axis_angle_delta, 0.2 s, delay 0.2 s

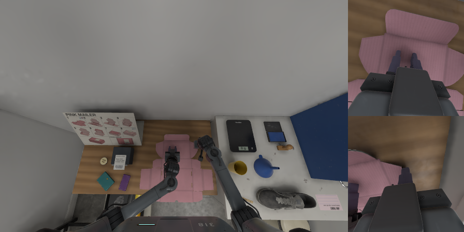R 340 -180 827, 4 -2 -100, -1 -100 2, 0. L 325 8 821, 62 0 -79, -1 -100 0, 30. Base. Head 0 69. Camera 216 -1 1747, 36 0 -93, 0 -100 0

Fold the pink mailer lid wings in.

right position: -0.1 2.1 2.4; rotation: 0.96 -0.02 0.28 0.9; gripper: 0.0
left position: 0.0 0.1 -0.6; rotation: 0.02 0.96 -0.27 0.4
base: 0.0 0.0 0.0
head: 0.1 0.0
